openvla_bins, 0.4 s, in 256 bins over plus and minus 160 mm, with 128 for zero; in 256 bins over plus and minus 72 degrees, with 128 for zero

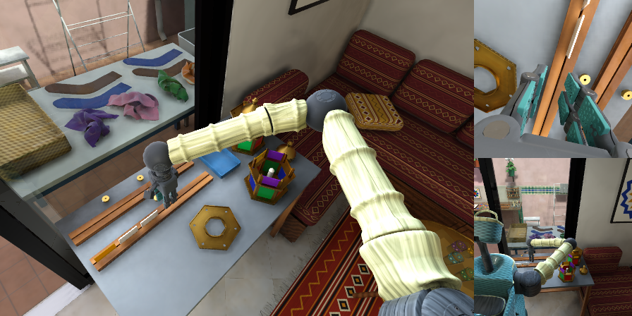R -248 140 910, -12 62 77, -74 -58 35, 29. Base. Camera 948, 13 -62 -77

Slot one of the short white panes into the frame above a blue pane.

88 154 122 128 128 128 66 128 128 128
